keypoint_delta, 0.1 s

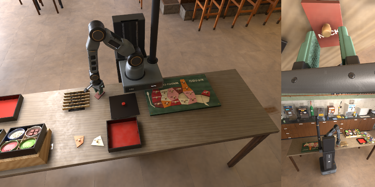R -332 1118 951, 1 100 1, -85 0 53, 32. Base. Camera 1148, 0 77 64, 100 0 0

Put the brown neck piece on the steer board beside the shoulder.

R494515491492499505509499495 B500500500
